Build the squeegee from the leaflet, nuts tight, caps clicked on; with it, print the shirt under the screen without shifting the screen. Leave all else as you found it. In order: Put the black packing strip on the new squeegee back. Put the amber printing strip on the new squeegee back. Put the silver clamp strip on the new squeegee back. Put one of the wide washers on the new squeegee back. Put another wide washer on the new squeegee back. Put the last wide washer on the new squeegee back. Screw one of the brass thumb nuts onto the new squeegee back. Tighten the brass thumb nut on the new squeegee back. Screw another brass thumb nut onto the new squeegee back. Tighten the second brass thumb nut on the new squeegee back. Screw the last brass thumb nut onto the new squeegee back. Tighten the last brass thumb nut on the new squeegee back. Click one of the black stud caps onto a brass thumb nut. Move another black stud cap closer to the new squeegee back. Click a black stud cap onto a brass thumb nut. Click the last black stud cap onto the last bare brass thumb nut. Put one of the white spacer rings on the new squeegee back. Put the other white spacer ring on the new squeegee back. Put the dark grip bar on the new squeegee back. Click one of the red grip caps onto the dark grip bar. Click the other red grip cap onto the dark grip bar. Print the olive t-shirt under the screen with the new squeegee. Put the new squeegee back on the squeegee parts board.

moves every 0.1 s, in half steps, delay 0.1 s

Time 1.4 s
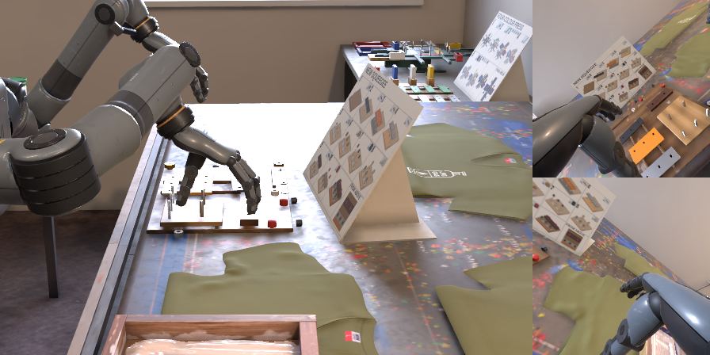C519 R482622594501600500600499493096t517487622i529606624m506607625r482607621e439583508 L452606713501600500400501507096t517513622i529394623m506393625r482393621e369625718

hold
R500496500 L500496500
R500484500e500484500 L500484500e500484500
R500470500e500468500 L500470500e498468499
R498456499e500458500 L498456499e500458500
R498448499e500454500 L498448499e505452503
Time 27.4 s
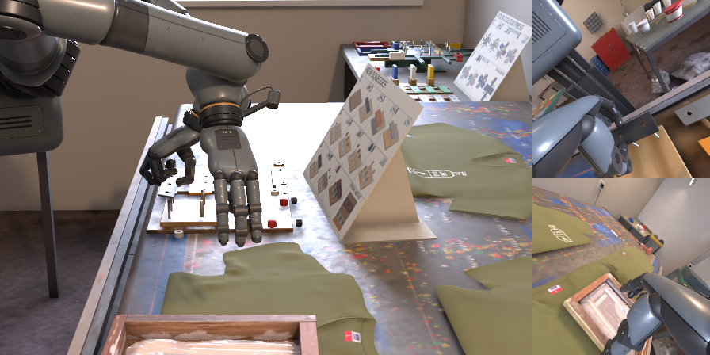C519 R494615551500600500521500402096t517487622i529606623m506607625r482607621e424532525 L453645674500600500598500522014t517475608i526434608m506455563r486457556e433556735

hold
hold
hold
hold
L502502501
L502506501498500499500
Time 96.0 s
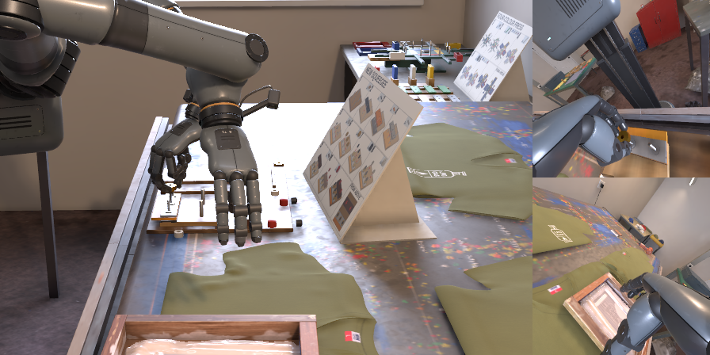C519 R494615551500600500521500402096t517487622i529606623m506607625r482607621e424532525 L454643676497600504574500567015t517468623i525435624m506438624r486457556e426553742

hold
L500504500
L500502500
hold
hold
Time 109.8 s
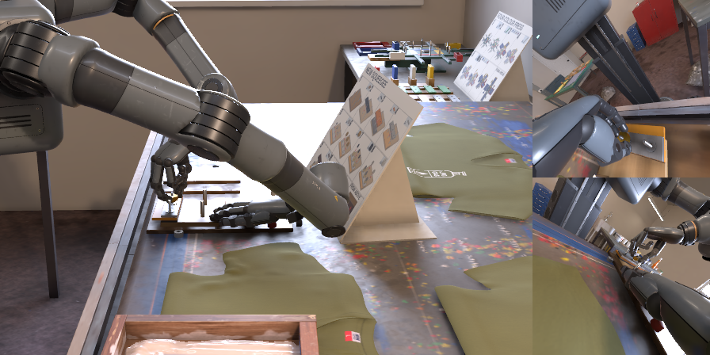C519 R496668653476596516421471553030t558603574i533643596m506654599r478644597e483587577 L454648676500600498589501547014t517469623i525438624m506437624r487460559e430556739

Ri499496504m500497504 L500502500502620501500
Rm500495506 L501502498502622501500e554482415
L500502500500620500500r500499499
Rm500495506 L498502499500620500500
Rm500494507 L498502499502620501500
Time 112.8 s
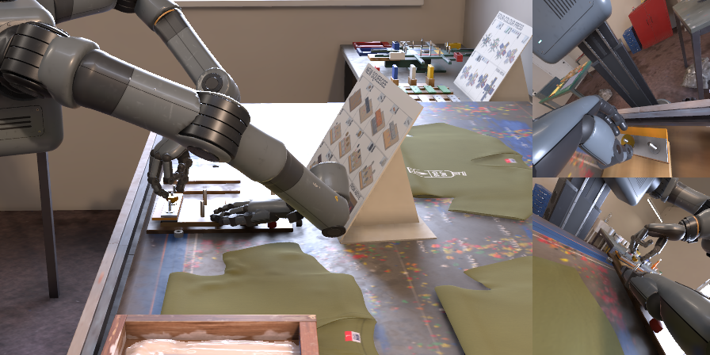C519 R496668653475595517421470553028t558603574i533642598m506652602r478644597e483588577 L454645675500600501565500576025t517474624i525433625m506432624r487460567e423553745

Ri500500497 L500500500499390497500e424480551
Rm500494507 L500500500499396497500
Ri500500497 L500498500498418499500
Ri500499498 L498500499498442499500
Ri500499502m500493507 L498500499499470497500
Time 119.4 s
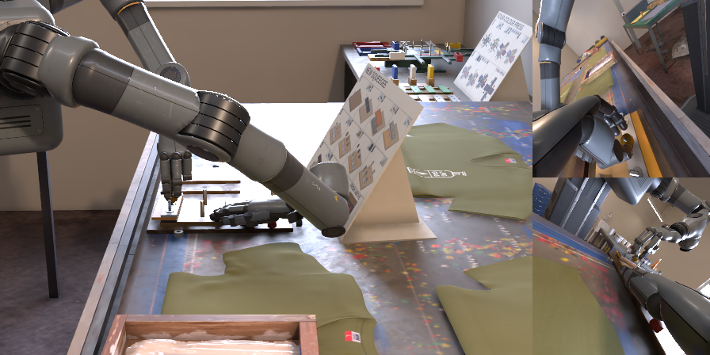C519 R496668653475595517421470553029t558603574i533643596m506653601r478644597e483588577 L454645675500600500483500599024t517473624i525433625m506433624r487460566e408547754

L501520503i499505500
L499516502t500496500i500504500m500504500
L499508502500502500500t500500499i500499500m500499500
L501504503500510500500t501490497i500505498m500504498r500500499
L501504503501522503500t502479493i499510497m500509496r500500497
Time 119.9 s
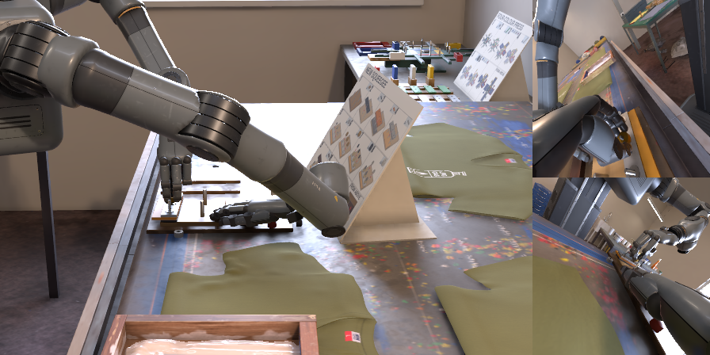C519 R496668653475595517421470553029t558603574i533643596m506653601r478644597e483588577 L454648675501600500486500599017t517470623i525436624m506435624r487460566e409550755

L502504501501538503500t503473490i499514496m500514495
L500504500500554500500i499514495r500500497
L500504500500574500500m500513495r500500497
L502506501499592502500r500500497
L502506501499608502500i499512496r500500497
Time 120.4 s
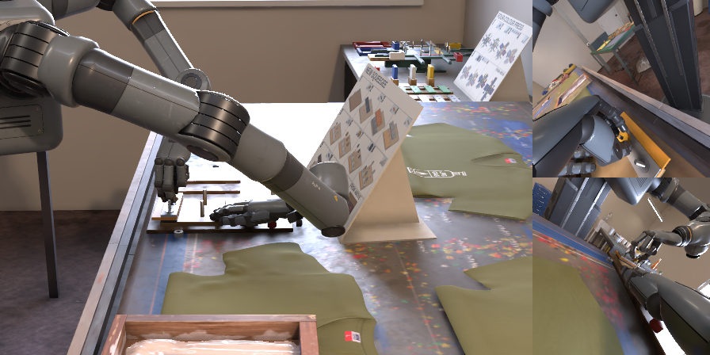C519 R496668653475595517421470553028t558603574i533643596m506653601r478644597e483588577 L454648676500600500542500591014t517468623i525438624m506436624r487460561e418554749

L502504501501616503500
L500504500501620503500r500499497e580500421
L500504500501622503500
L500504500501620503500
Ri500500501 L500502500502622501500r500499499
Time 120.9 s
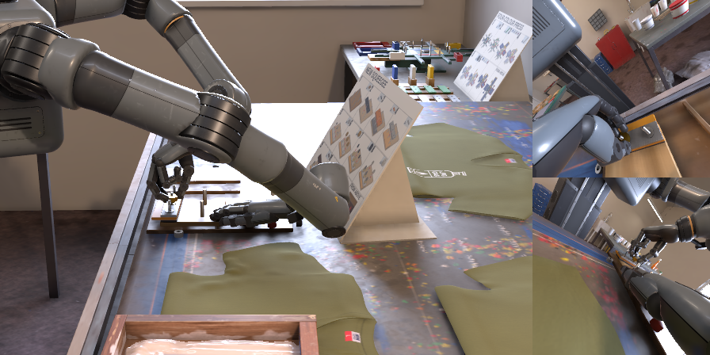C519 R496668653475595517421470553029t558603574i533643596m506653601r478644597e483588576 L454649676499600500600501505014t517468623i525438624m506437624r487459558e436555730

L498502499502622501500
L498502499501622503500e532472431
L498502499501620503500r500499499
Ri500500499 L497502501502620501500
L499502502500620500500e506452453
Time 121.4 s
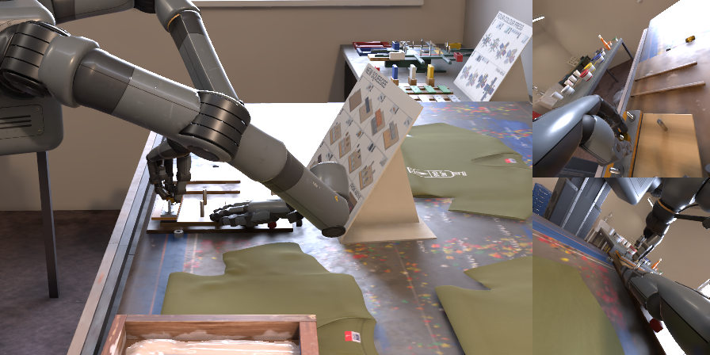C519 R496668653475595517421470553029t558603574i533643596m506653601r478644597e483588577 L455649675499600501549501413014t517468623i525438624m506437624r486458557e443547713

Ri500499500 L499502502499622502500
Ri500500501 L499502502502620501500
L500502504502616501500t502480493i499509497m500509496
L500500504502594501500t501493498i500503499m500503499
L500498504500564500500t500501500i500499500m500499500
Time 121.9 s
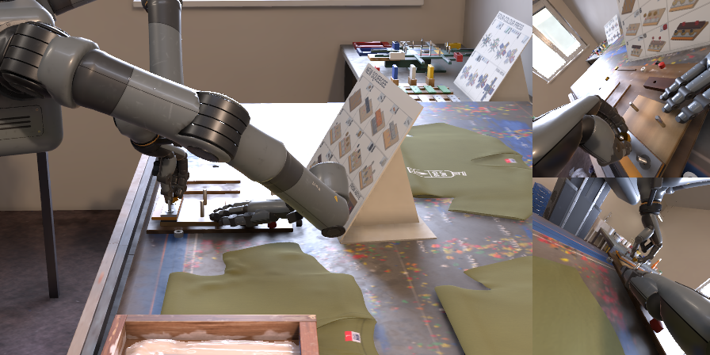C519 R496668653476595517421470553029t558603574i533643596m506653601r478644597e483588577 L454649675500600502450502414015t517469623i525438624m506437624r486457556e441534707

L501496503500518500500t500501500i500499500m500499500
Ri500498502 L501494503500472500500t499501500i500498500m500498500
Rm500490510 L499492502500430500500t499501500i500498500m500497500
L500492500499404497500i500497500m500498500
Ri500501499 L500492500499394497500i500499500
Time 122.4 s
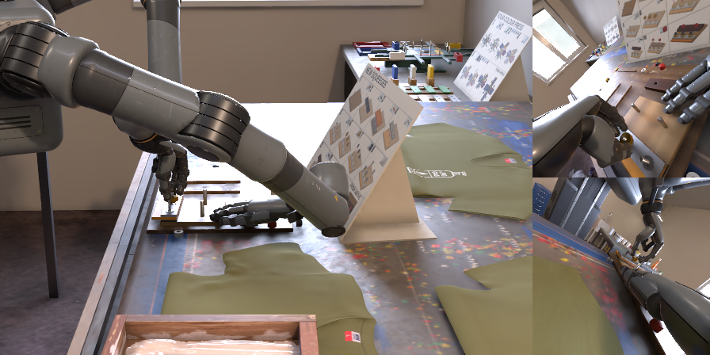C519 R496668653475595517421470553028t558603574i533642597m506653601r478644597e483588577 L454647675501600501481502402021t517472624i525435624m506433624r486457556e442538709

Ri500500499 L500492500500392500500t500502500i500499500r500501504e505536519
Ri500501499 L502494501500390500500i500499500r500502506
Ri500499500 L502500501498392499500m500499500r500502508
L501502503498392499500
Ri500499500 L501502503498392499500r500500504
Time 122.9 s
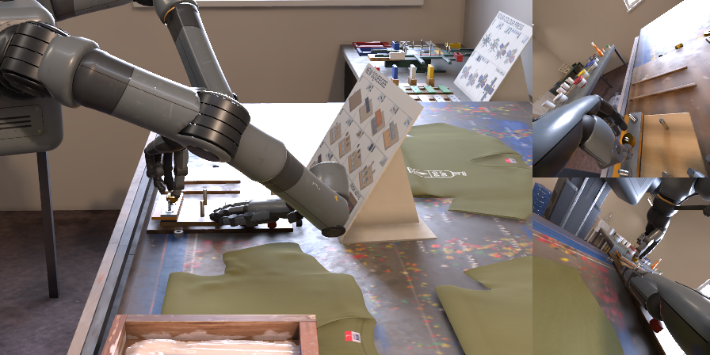C519 R496668653475595517421470553028t558603574i533642596m506653601r478644597e483588577 L454645675500600501574501432024t517474624i525433624m506433624r487460564e442548717

Ri500500501 L499502502498392499500
Ri500501500 L500502500499392497500e469516560
L502502501499392497500r500500501
L501500503498392499500
Ri500499500m499491509 L499500502498392499500
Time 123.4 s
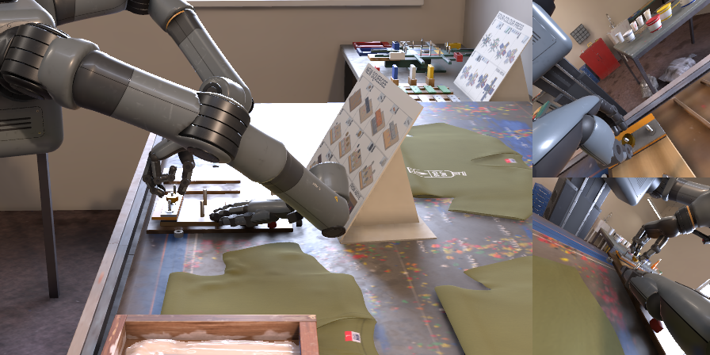C519 R496668653475595517421470553029t558603574i533643596m506653601r478644597e483588576 L454646675500600501596499527024t517474624i525433624m506432624r487459566e433553734

L498502504498392499500
L499502502498392499500
L499500502498392499500e427486558
L499500502499392497500
L500500500499398497500
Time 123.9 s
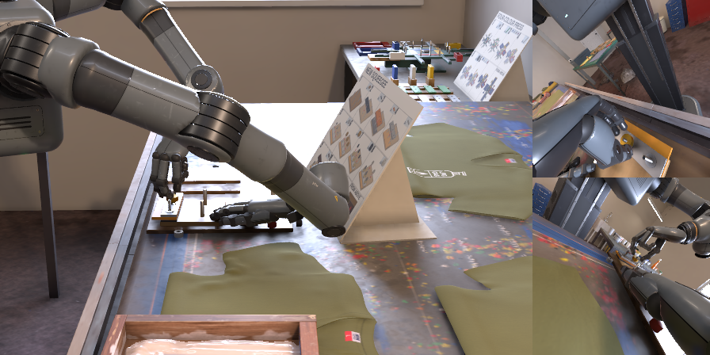C519 R496668653475595517421470553028t558603574i533642596m506653601r478644597e483588577 L454646676500600501529499596024t517474624i525433624m506432624r487459567e415551751

L498500499499418497500
L498500499499444497500
L500500500498470499500
hold
hold
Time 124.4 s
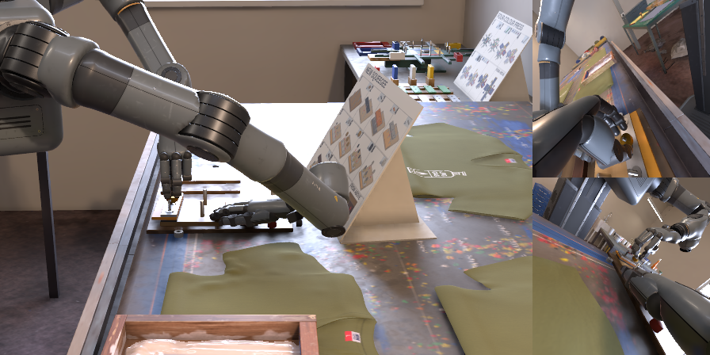C519 R496668653475595517421470553028t558603574i533642596m506653601r478644597e483588577 L454646676500600500483500599024t517474624i525433624m506432624r487459567e408547755

hold
L501512498t500495500i500504500m500504500
L503522499
Li500504500m500504500
L502506501500502500500t500501500m500499500
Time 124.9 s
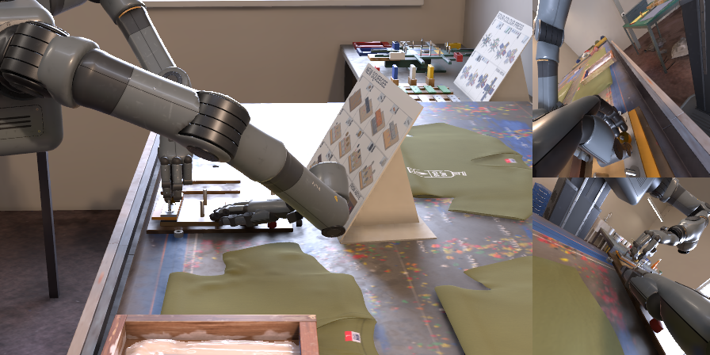C519 R496668653475595517421470553028t558603574i533642596m506653601r478644597e483588577 L454648676500600499483501599018t517471624i525436625m506435624r487459567e409549754

L500502500501510498500t501490497i500504499m500504499r500500499
Rm499491509 L502502501500522500500t502479493i499509497m500509496r500500497
L502502501500538500500t503472489i499513496m500513495
L502502501500554500500i499513496r500500497
L503502499500574500500m500513495r500500497
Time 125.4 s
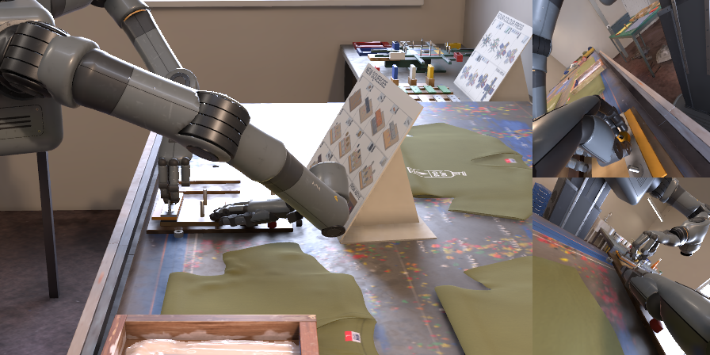C519 R496668653475595517421470553028t558603574i533642596m506653601r478644597e483588577 L454649676501600500510500599015t517468623i525437624m506436624r487459564e412552753

L503504499500594500500i499513495
Rm499492509 L503504499500606500500r500500497
Rm499492509 L503504499502614501500
Rm499491509 L501502498502618501500r500500497e578500424
Rm499492509 L501502498500620500500
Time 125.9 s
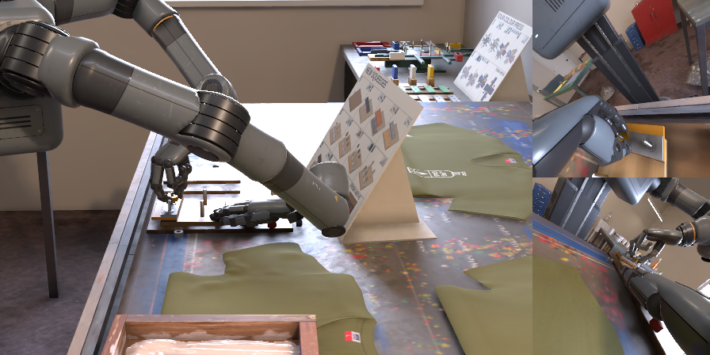C519 R496668653475595517421470553029t558603574i533643596m506653601r478644597e483588577 L454649676501600499588500547014t517468623i525438624m506436624r487459559e430556739

Rm499491509 L501502498500620500500
Rm499492509 L500502500502622501500t502474490i499512496r500499498
Ri500499502m499493508 L500502500502620501500e542476425
Ri500500501m499493508 L500500500502620501500
Ri500499501m499491509 L500500500501620498500r500498499
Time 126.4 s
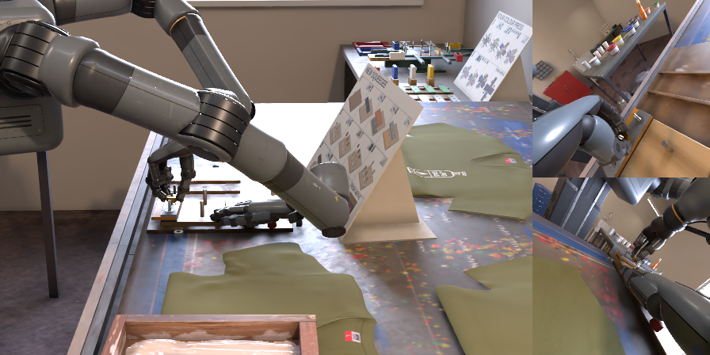C519 R496668653475595517421470553029t558603574i533643596m506654601r478644597e483587577 L455649676499600499581500442014t517468623i525438624m506436624r487458557e442551719

Ri500500501m499491509 L500500500501620498500
Rm499492508 L499500502500620500500e505452457
Rm499492507 L499500502500618500500
Ri500499500m499491508 L501500503500618500500
Ri500497503m499491509 L501500503501616498500t502480493i499509497m500510496
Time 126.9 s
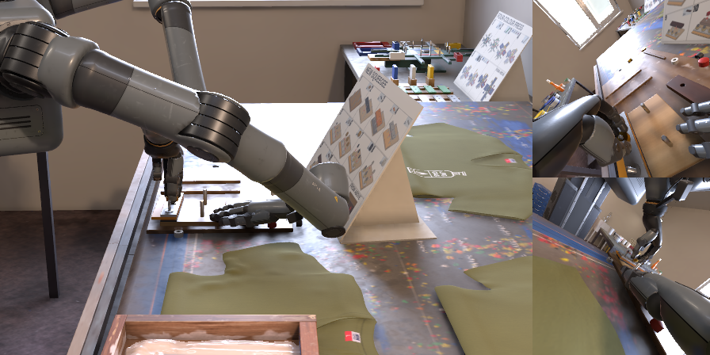C519 R496668653475595517421470553029t558603574i533643597m506653601r478644597e483588577 L454649675499600500484499401014t517468623i525438624m506436624r486457556e442539710

Ri500500499m499490510 L501498503501594498500t500493498i500503499m500503499
Rm499490510 L500496500500562500500t500501500i500499500m500499500
Rm499491509 L502494501500514500500t500501500i500499500m500499500
Ri500501497m499491509 L502494501500470500500t500501500i500498500m500498500
Ri500501497m499491509 L500492500500430500500t500501500i500498500m500498500e509522500
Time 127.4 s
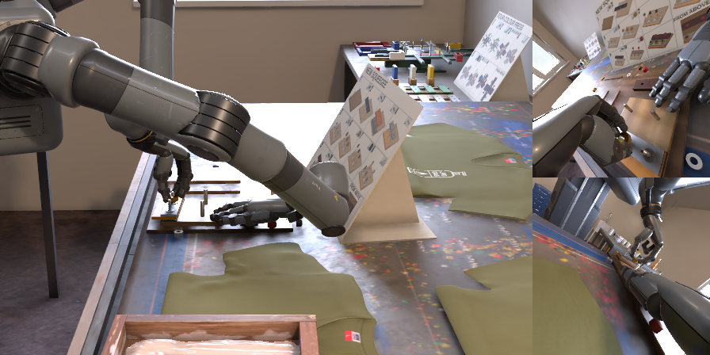C519 R496668653475595517421470553028t558603574i533642598m506652602r478644597e483588577 L454648676500600500448500414019t517471623i525436624m506435624r486457556e441534709

Ri500501496m499491509 L500492500500404500500t500502500m500498500e511532506
Rm499492509 L501490498500392500500t500503500m500499500r500501501e508538514
Rm499492509 L500492500500392500500i500499500r500501505e505540519
Ri500500499m499491509 L500496500500390500500r500501505
Ri500501501m499492509 L499500502500390500500i500499500r500501505
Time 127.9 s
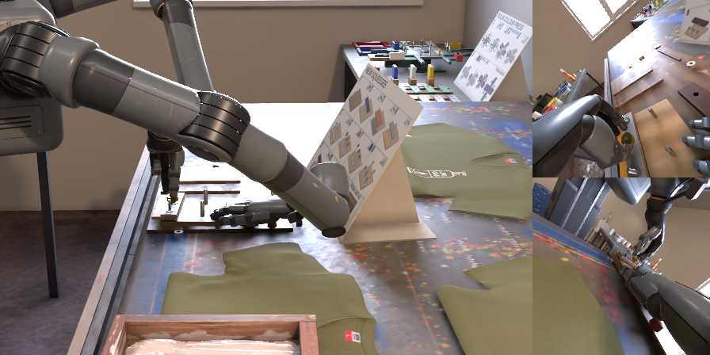C519 R496668653475595517421470553029t558603574i533642594m506653601r478644597e483588577 L454646675500600500540500408024t517474623i525434624m506433624r487458560e442543713

Ri500501501m499492508 L499502502500390500500r500501505
Ri500500502m499491509 L501502503500392500500i500499500r500501505
Rm499491509 L502502501500392500500r500501504
Ri500499501m499491509 L500500500500392500500e470516559
Ri500500499m499491509 L499500502498392499500
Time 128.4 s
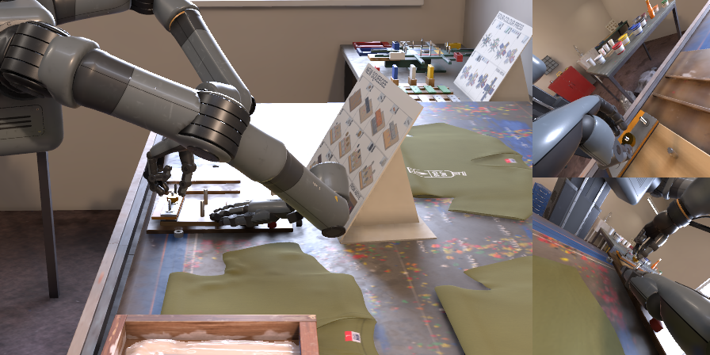C519 R496668653475595517421470553029t558603574i533643596m506653601r478644597e483588577 L454646675500600501599500486024t517474623i525433624m506433624r487460566e438552726

Ri500500499m499491509 L499502502498392499500
Ri500499500m499491509 L499502502500392500500
Rm499491509 L499502502500390500500
Ri500500501m499491509 L499500502499392497500
Rm499491509 L499500502499392497500e426486560
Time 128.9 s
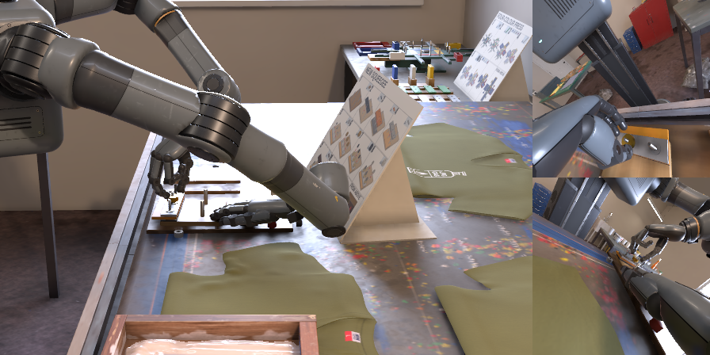C519 R496668653475595517421470553029t558603574i533643596m506653601r478644597e483588576 L454646676500600501564499577024t517474623i525433624m506433624r487460566e423553745

Rm499491509 L500500500498392499500
Rm499491509 L500502500498396499500
Rm499491509 L498502499499418497500
Rm499491509 L498498499501442498500
Rm499491509 L500498500501470498500
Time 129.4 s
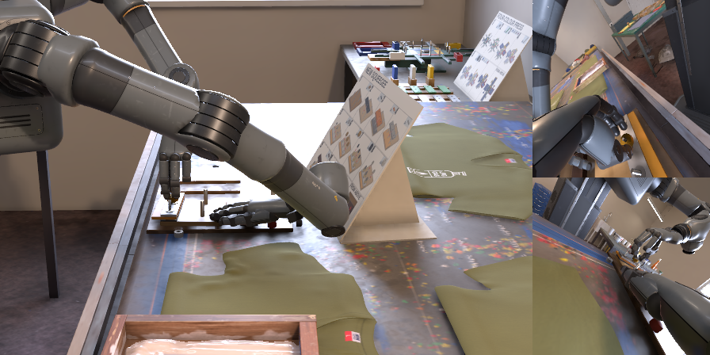C519 R496668653475595517421470553029t558603574i533643596m506653601r478644597e483588577 L454646676499600500487500599024t517474623i525433624m506433624r487460566e409548754

Rm499491509
Rm499492509 L500500500498500499500
Rm499492509
Rm499491509
Rm499492508 L501502498t500498500i500501500m500502500
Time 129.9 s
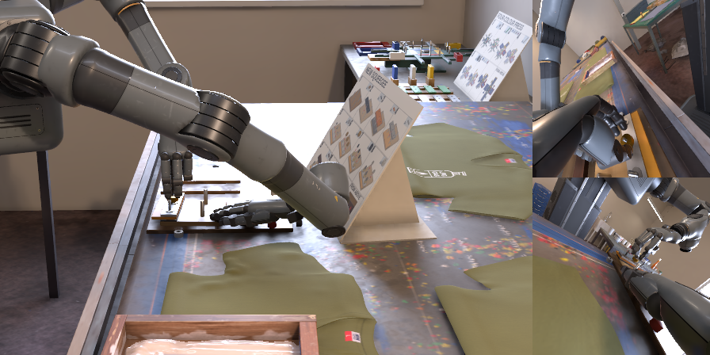C519 R496668653475595517421470553029t558603574i533643596m506653601r478644597e483587577 L454646676500600500483500599024t517474623i525433624m506433624r487460566e408548755

Rm499491508 L500512500t500495500i500503500m500505500
Rm499491508 L501522503
Rm499491509 L501516503t500496500i500503500m500505500
Rm499491510 L499506502500502500500t500501500i500503500m500501500
Rm499491509 L500502500500510500500i500504501m500500499
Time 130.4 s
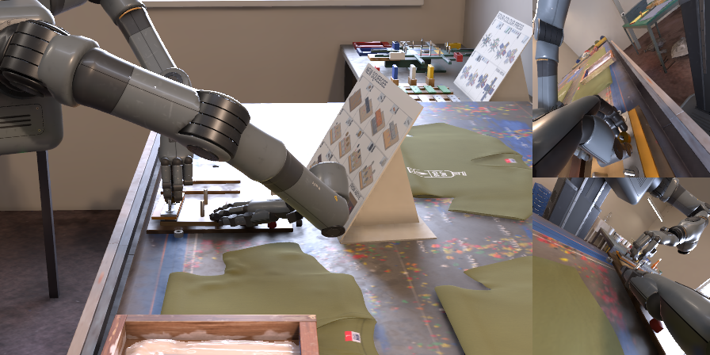C519 R496668653475595517421470553029t558603574i533643596m506653601r478644597e483587577 L454648676500600500484500599018t517471624i525436624m506436625r487460566e408550755

Rm499491509 L502502501500520500500
Rm499491509 L502504501500538500500t500494499i500501500m500504499
Rm499491509 L502504501500556500500t501484496i500505498m500508498r500500498
Rm499491509 L502504501500576500500t502477493i499509496m500511496r500500497
Rm499491509 L502504501500592500500t502476491i499511495m500512495
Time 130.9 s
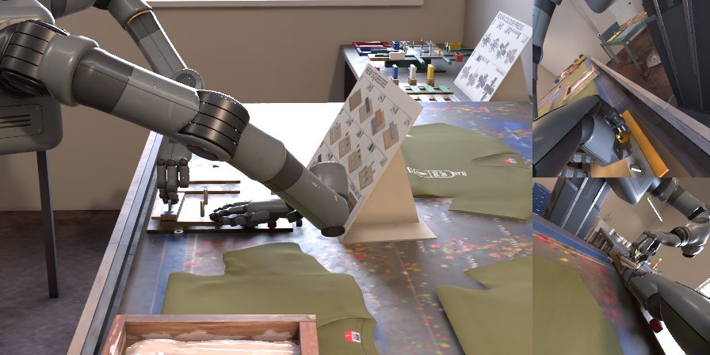C519 R496668653475595517421470553029t558603574i533643596m506653601r478644597e483587577 L454649676501600500526500596015t518469623i525438625m506437624r487460565e415554752

Rm499491509 L503502499500606500500t502474490i499512495m500513494r500500497
Rm499491509 L503502499500616500500t502474489r500500497
Rm499491509 L503502499500620500500t502474490e578500424
Rm499491509 L502500496500618500500r500500497
Ri500501499m499491510 L502500496502620501500
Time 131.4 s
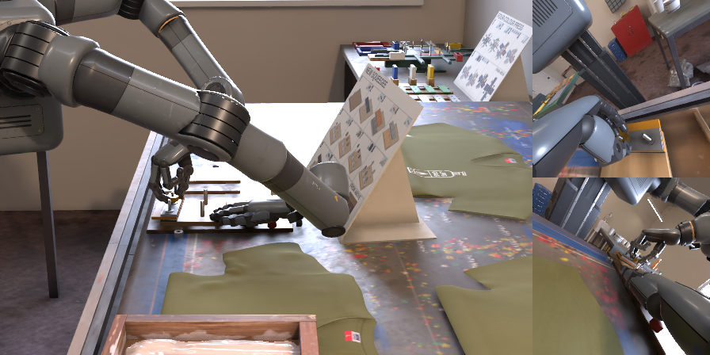C519 R496668653475595517421470553029t558603574i533643596m506653601r478644597e483588577 L454649677501600498597500526014t518469623i525438624m506437624r487460561e433556735

Rm499491510 L501500498502620501500
Ri500499500m499491510 L501500498501620498500r500499498e541476426
Rm499491509 L501500498501620498500
Rm499491510 L501500498500620500500
Rm499491509 L498500499500622500500t501474490r500499499e515456444
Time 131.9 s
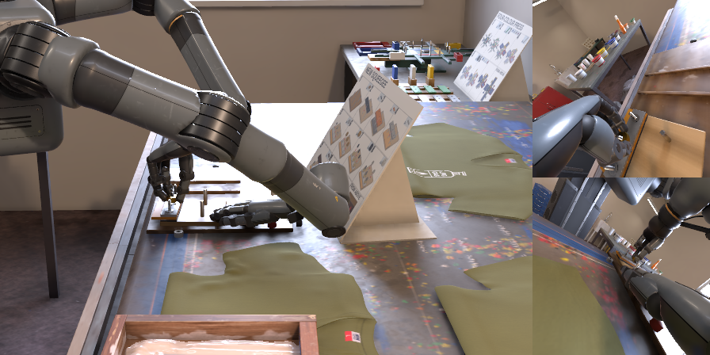C519 R496668653475595517421470553029t558603574i533643596m506653601r478644597e483588577 L455649676500600498567499425014t518469623i525438624m506437624r487459558e442550718

Rm499492508 L498498499501620498500
Rm499492509 L500498500501622498500
Rm499491509 L499498502501620498500
Rm499492509 L499498502500618500500t501480493i499509497m500510496
Ri500500501m499491509 L499496502500594500500t501493498i500503499m500504499
